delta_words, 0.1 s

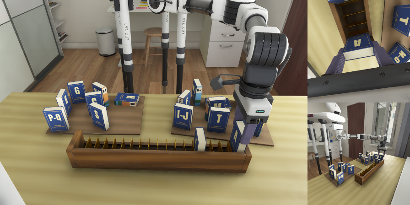R 226 391 406, 0 100 -1, 5 1 100, 60. Base. Camera 1259, -1 59 81, 100 2 0

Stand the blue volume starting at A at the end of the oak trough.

R down 23 close 6 B500500500
